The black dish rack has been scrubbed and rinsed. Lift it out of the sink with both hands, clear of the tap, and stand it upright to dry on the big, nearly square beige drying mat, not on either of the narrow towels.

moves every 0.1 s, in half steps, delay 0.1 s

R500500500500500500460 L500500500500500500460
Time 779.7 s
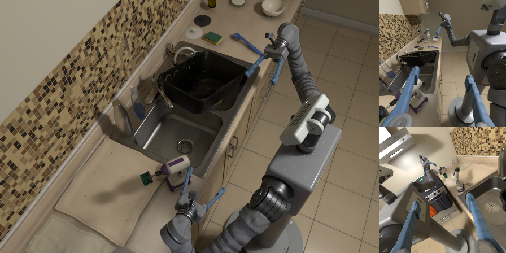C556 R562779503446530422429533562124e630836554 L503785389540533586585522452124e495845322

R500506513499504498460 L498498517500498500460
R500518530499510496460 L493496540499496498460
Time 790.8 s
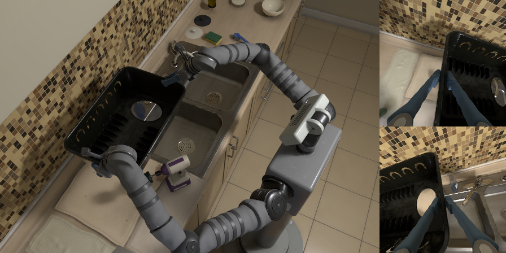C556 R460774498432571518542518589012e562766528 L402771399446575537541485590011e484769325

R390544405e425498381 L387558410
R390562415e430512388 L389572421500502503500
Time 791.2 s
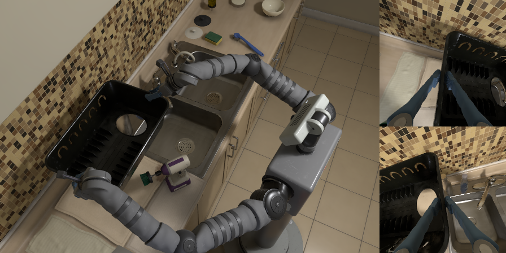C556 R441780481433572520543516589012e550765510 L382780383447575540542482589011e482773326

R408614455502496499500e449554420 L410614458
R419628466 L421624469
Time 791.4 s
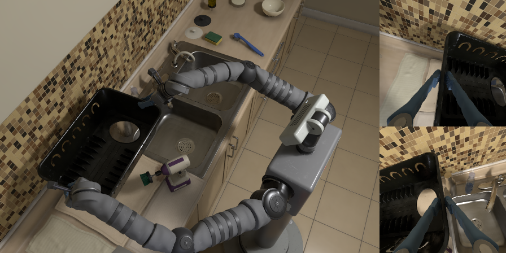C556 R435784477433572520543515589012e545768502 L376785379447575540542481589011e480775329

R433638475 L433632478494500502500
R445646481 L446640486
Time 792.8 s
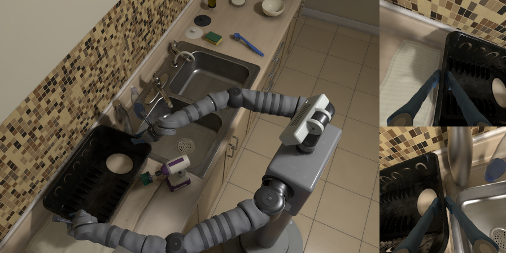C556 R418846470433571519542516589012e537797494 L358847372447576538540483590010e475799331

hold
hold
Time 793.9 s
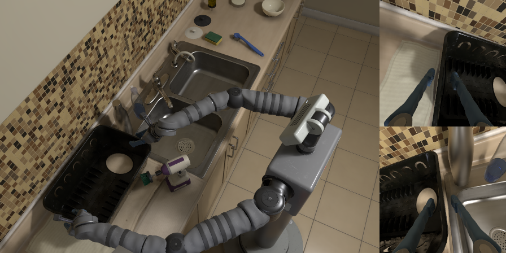C556 R418847470433572519542516590044e537798494 L359847373446575538542485589045e475799331

R538438484 L537436482
R550416477 L551414474
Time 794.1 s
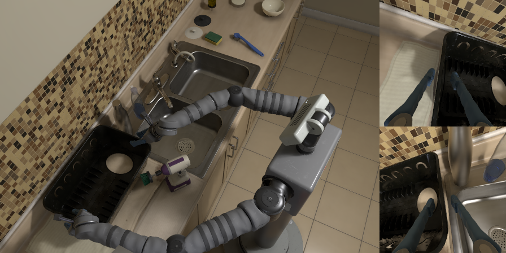C556 R419844470433571519542516590044e537797495 L360844372446575538542485589045e476799330

R559400472 L561400471
R564396472 L564398472
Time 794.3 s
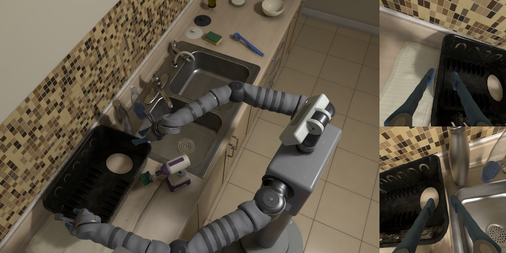C556 R423838468432571519542516590044e538792498 L364837370446575538542485590045e478796325

R559406472 L558406474
R549422475 L549422478
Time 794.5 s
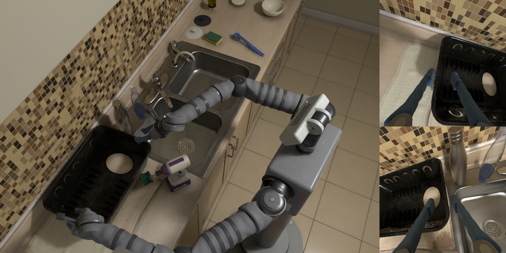C556 R427831466432571519542516590044e540786501 L368831368446575538542485590045e482794319

R534448485 L532448483
hold
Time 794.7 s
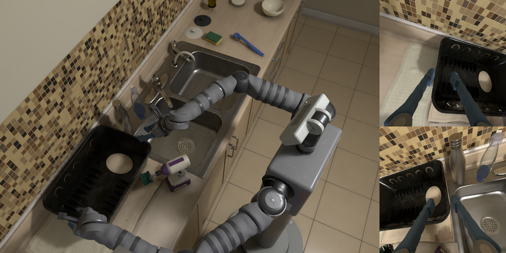C556 R432823464432571519541516590044e542781503 L373823366446575538542485590045e484793316

hold
hold
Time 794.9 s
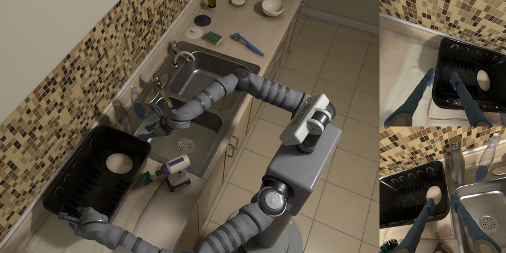C556 R433821463432571519542516590044e542779503 L374821365446575538542485589045e486792314

hold
hold
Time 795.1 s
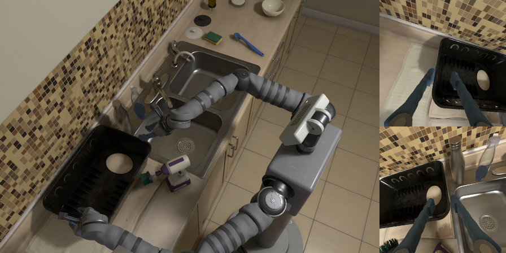C556 R434821463433571519542515590044e542779503 L374821365446575538542485589045e486792314

hold
hold
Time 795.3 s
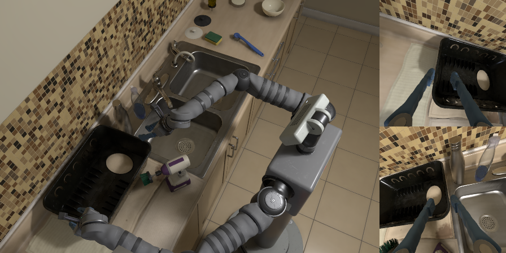C556 R434821463433572519542515590044e542779503 L374821365446575538542485589045e486792314

hold
hold
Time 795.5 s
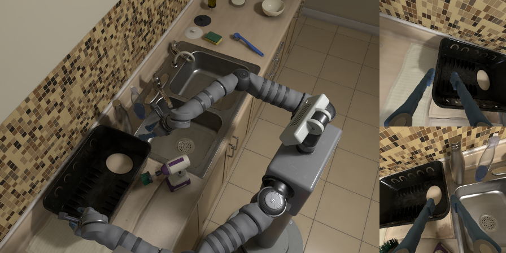C556 R434821463433572519542515590044e542778503 L374821365447575538542485589045e486792314

hold
hold
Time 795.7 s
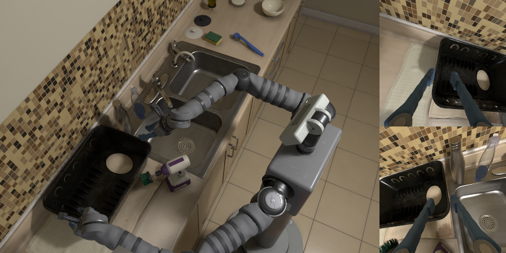C556 R434821463433572519542515590044e542778503 L374821365447575538542485589045e486792314

done
